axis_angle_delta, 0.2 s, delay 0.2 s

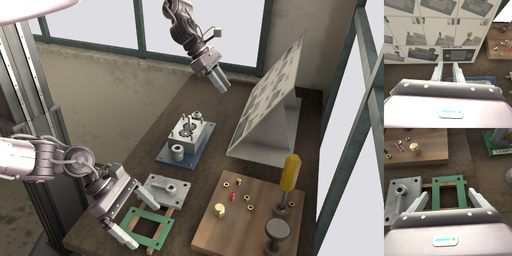R 434 -71 848, 68 19 -71, 26 -96 0, 102. L 369 391 977, 65 11 -75, 17 -99 0, 24. Base. Camera 788 -380 1463, -46 66 -60, 82 58 0

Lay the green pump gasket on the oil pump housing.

right position: 0.0 0.0 0.0; gripper: 10.1
left position: 0.0 0.0 0.0
